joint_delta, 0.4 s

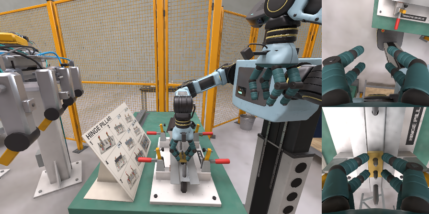R joints 70 3 -82 81 -110 93 86, 429 70 113, -1 1 -100, -99 17 1, 21, tips 18 -18 130, 19 19 130, -19 19 130, -19 -18 130. L joints 118 75 -68 139 -45 113 -17, 242 238 390, 0 0 -100, -4 -100 0, 41, tips 19 29 131, 19 -28 131, -19 -28 131, -19 28 131. Torso joints 749. Base. Camera 572 589 487, -11 -95 -29, -99 12 -2

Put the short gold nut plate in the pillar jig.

R497500497497497495498485t500527487i500456468m500456468r500542470 L500499500499499500500501t500500500i500500500m500500500r500500500 B500500500
